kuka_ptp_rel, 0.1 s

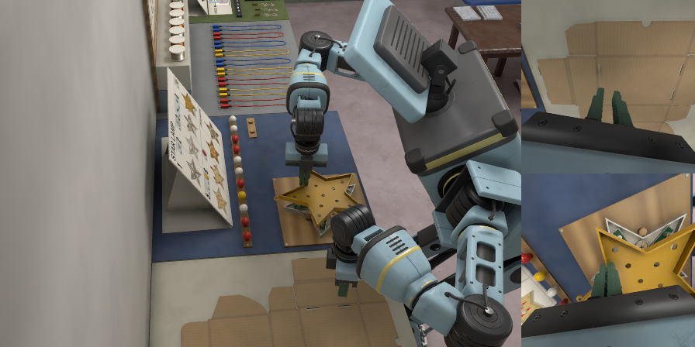R joints 128 25 -96 114 93 -85 1, 426 -58 77, 0 0 -100, -100 3 0, 2. L joints 138 79 -98 135 -83 93 -132, 361 338 111, -1 0 -100, 13 99 0, 16. Torso joints 328. Base. Camera 569 1186 1222, -1 -74 -67, -100 0 1

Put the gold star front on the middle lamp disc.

R: PTP_REL {A1 -0.59, A2 -1.94, A3 -0.08, A4 -1.25, A5 -0.52, A6 0.17, A7 0.73}
R: GRIP(0.4)
